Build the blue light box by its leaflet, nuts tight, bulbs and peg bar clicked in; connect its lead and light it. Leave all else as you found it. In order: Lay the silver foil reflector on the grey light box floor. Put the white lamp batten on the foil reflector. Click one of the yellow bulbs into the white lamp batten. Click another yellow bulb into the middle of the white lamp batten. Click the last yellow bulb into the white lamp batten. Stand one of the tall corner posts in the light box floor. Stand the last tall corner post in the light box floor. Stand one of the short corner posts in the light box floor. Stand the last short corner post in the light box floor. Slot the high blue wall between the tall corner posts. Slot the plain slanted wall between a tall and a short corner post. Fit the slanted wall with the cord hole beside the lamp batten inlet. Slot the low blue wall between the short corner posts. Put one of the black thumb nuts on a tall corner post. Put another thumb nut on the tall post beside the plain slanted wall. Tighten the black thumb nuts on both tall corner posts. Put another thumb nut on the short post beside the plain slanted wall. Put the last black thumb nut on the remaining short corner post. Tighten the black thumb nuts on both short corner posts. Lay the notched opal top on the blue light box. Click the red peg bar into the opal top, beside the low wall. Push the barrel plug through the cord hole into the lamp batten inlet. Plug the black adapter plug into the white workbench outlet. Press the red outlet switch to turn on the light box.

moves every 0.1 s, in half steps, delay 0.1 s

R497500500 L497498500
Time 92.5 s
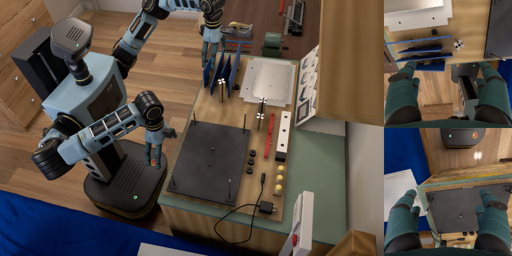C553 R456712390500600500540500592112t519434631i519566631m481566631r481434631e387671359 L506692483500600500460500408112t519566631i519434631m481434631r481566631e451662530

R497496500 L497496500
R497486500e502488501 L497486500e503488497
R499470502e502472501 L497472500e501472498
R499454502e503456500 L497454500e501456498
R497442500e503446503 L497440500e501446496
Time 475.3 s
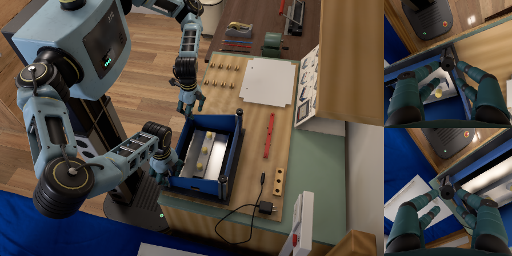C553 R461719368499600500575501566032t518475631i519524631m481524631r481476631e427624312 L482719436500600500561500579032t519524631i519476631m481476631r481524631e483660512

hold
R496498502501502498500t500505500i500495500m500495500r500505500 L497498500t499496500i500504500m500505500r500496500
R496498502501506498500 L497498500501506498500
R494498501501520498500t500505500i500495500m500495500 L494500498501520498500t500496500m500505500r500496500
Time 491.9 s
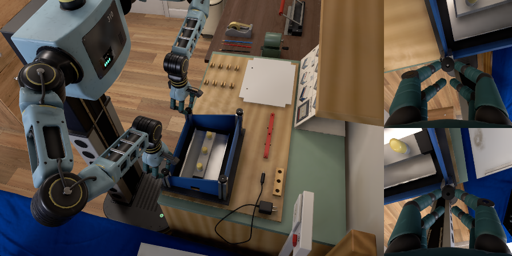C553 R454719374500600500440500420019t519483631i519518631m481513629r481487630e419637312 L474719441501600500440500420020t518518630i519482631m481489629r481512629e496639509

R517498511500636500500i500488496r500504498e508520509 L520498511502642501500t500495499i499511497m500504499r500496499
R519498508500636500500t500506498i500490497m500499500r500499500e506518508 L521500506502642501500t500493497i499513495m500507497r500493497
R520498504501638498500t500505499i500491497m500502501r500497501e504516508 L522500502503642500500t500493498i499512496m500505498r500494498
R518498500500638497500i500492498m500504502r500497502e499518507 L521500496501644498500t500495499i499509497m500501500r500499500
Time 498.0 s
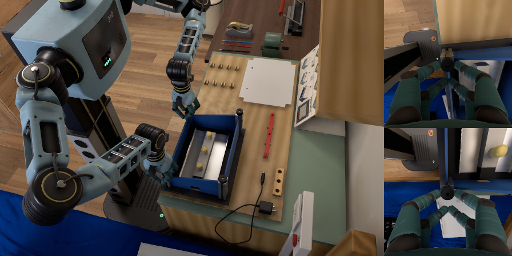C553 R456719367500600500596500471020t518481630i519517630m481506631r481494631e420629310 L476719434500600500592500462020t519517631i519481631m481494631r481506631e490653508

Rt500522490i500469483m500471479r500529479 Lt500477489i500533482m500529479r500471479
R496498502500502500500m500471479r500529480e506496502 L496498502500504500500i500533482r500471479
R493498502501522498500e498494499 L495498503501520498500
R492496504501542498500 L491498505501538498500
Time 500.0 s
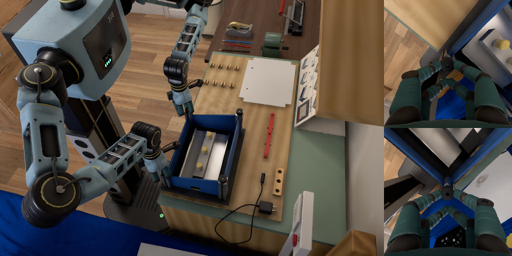C553 R453719369500600500544500410017t517483630i519516630m481505630r481495629e418632310 L473719436500600500539500408017t520515630i519483630m481495630r481505630e494647508

R496498505500516500500 L498498506500514500500
R496498505500514500500 L498500506500514500500i501532482
R496498505500514500500 L498500506500514500500i501532482
R496498505500516500500 L496498505500514500500i502532482
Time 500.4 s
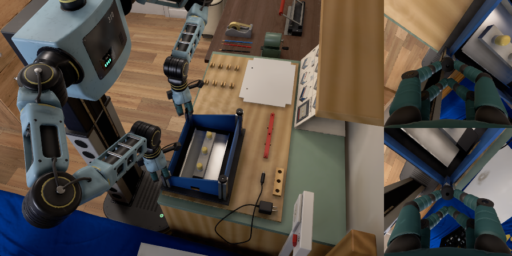C553 R453719370500600500537500407017t517483630i519516630m481505630r481495629e418632310 L473719437500600500532500405017t520515630i519483630m481495630r481505630e494646508

R498498506500516500500 L496498505500514500500t498478490i502532482
R498498506500516500500i499469482 L496498505500514500500i502532482
R499498502500496500500i499469482 L499500502500496500500i502532482
Ri499468482 Li502532482
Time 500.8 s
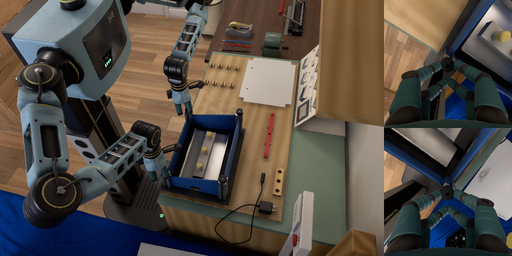C553 R453719370500600500530500405017t517483630i519516630m481505630r481495629e418633310 L473719437500600500526500403017t521516630i519483630m481495630r481505630e494646508

Ri499468482 Li502532482
Ri498468482 Li502532482
Ri498468482 Li502532482
Rt501512496i499481492m500483491r500517491 Lt499487495i502519492m500517490r500483490
Rt500501499i500498499m500498499r500502499 Lt500499499i500502499m500502499r500498499
Rt500498500i500502500m500502500r500498500 Lt500502500i500498500m500498500r500502500
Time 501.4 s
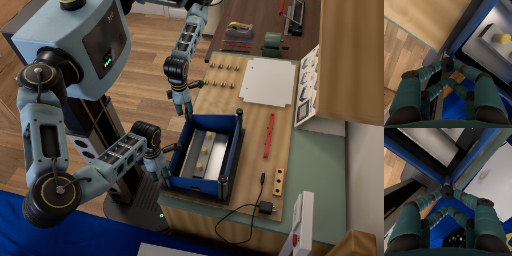C553 R453719370500600500534500406018t518483630i519516630m481505630r481495630e418633310 L473719437500600500530500405018t520516631i519482630m481495630r481505630e494646508

Rt500496500i500504500m500504500r500496500 Lt500504500i500496500m500496500r500504500
R499500502t500491500i500508500m500513500r500487500 Lt499509500i500491500m500487500r500513500
Rt501491500i500510500m500516500r500484500 Lt499511500i500490500m500484500r500516500
Rt501497501i500505501m500514501r500486501 Lt499505500i500495500
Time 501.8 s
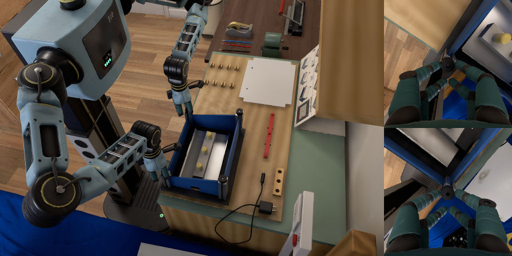C553 R453719370500600500534500406027t518477630i519521631m481511630r481489630e418633310 L473719437500600500530500405027t520521631i519478631m481489630r481511630e494646508

Rt501501501i500500501 L499498502t499500500i500501500m500492500r500508500
hold
Ri500499500m500502500 Lm500498501r500502501
hold
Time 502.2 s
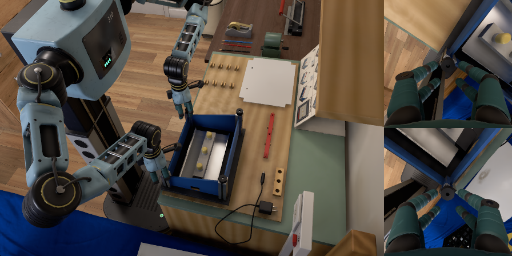C553 R453719370500600500534500406034t519475631i519525631m481524631r481476631e418633310 L473719437500600500530500404035t519526631i519475631m481476631r481524631e494646508

Rr500499500
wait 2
R499468502 L499468502
R499436502 L499436502
R497410503 L499412502
R496406502 L496408502
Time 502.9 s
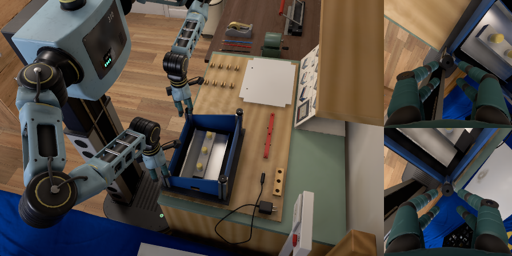C553 R453713370500600500534500406034t519475631i519525631m481525631r481475631e417631310 L473713437500600500530500405035t519526631i519475631m481475631r481525631e494644509

R497418500 L496418502
R502438501 L497436500
R502462501 L499462502
hold
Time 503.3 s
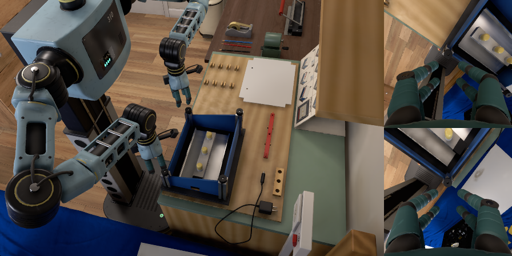C553 R453701370500600500534500406034t519475631i519525631m481525631r481475631e413626308 L473701437500600500530500405035t519526631i519475631m481475631r481525631e496639510

hold
L499498502
hold
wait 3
B500506500
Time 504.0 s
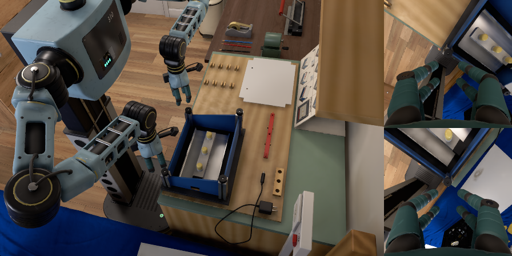C553 R453699370500600500534500406034t519475631i519525631m481525631r481475631e413626308 L473699437500600500530500404035t519526631i519475631m481475631r481525631e496638509

B500516500
B500528500
B500539500
B500549500
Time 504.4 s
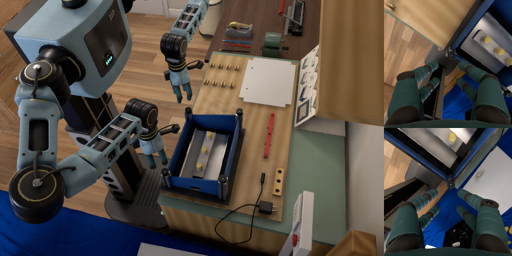C553 R455700375500600500534500406034t519475631i519525631m481525631r481475631e415626314 L474699442500600501530501404035t519526631i519475631m481475631r481525631e498638516

B500556500
B500561500
B501563500
B501564500
